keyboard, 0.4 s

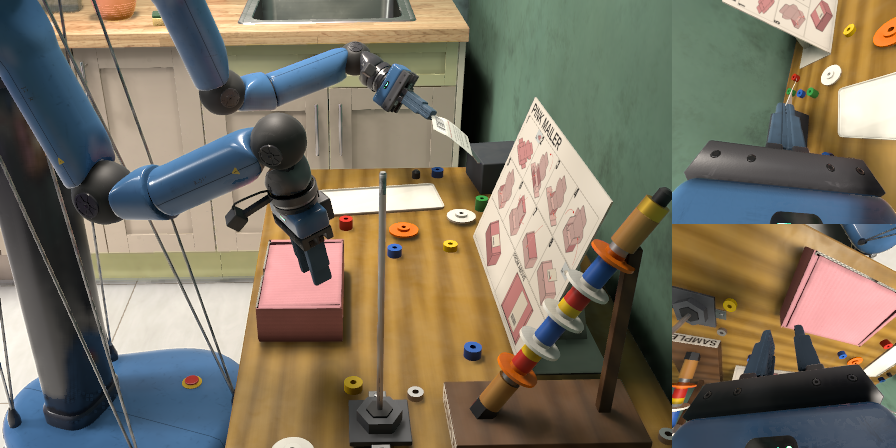R -42 605 982, 18 97 13, -49 -3 87, 30. L 189 577 1564, 69 36 -63, -50 86 -6, 0. Base. Camera 753, -1 48 88, 100 2 0

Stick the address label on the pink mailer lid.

R> d11 r1 w6 k2 q3 L> a62 s95 e2
